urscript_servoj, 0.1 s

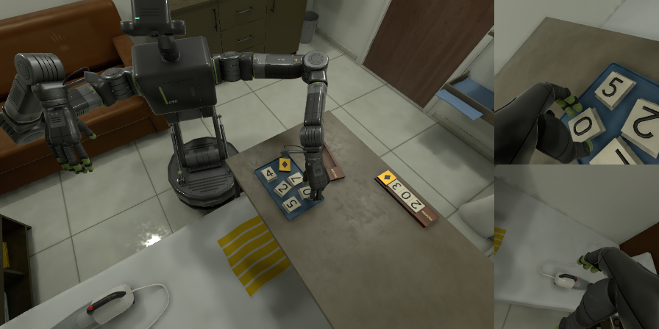R joints 112 54 -46 115 -96 116 -126, 436 -253 308, 0 0 -100, 100 0 0, 96, tips 15 -12 123, 21 106 124, 4 106 125, -13 107 122, -28 104 102. L joints 119 70 -116 97 73 -49 37, 578 408 31, 0 0 -100, -100 -4 0, 48, tips 15 -16 125, 24 -78 125, 6 -78 125, -10 -40 66, -22 -39 59. Torso joints 158. Base. Camera 918 94 849, -52 12 -84, 23 97 -1
servoj([1.9463, 0.9375, -0.8058, 2.0121, -1.6721, 2.0195, -2.1953]) # right
rq_move(0) # right
set_thumb([0.015, -0.012, 0.123]) # right
set_index([0.021, 0.106, 0.124]) # right
set_middle([0.004, 0.106, 0.125]) # right
set_ring([-0.013, 0.107, 0.122]) # right
set_little([-0.028, 0.104, 0.102]) # right
servoj([2.0832, 1.2214, -2.0250, 1.6887, 1.2735, -0.8502, 0.6521]) # left
rq_move(129) # left
set_thumb([0.015, -0.016, 0.125]) # left
set_index([0.024, -0.078, 0.125]) # left
set_middle([0.006, -0.078, 0.125]) # left
set_ring([-0.010, -0.040, 0.066]) # left
set_little([-0.022, -0.039, 0.059]) # left
set_torso([0.158])
set_base([0.000, 0.000, 0.0000])

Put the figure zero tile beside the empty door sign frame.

servoj([2.0662, 1.2207, -2.0274, 1.6894, 1.2575, -0.8334, 0.6654]) # left
set_thumb([0.015, -0.015, 0.125]) # left
set_index([0.024, -0.079, 0.126]) # left
set_little([-0.021, -0.039, 0.059]) # left
set_base([0.000, 0.000, -0.0002])
